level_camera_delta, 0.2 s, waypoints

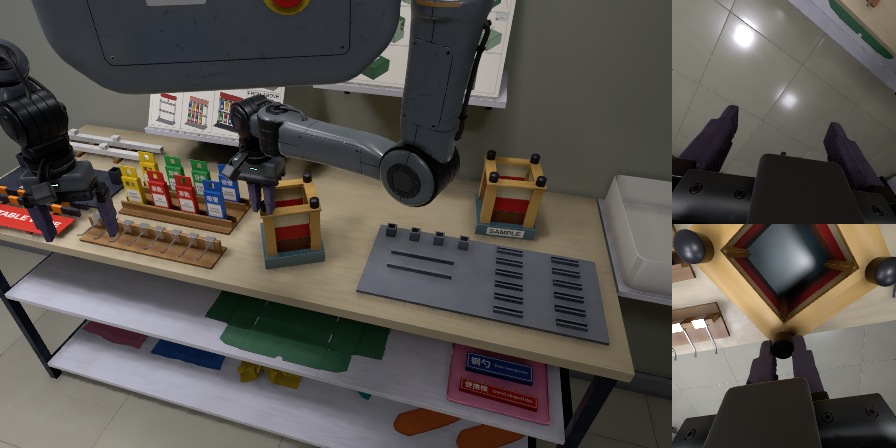R -162 594 838, 0 100 0, 96 0 -29, 21. L -446 505 645, 0 100 0, 99 0 12, 94. Base. Camera 1555, -1 61 79, 100 1 0

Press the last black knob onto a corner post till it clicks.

R500500500500500500480 L500500500 B500500500
